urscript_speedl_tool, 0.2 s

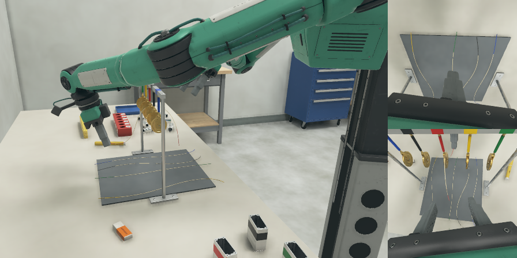R -11 219 1000, -51 79 -34, -56 -1 83, 60. L -261 361 872, 30 95 6, -17 0 99, 0. Base. Camera 1338, 1 34 94, 100 -2 0

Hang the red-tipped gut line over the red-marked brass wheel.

speedl(in_tool([0.000, 0.000, 0.000, 0.00, 0.00, 0.00]), a=5) # right
rq_move(116) # right
speedl(in_tool([0.000, 0.000, 0.000, 0.00, 0.00, 0.00]), a=5) # left
rq_move(162) # left
set_base([0.000, 0.000, 0.00])
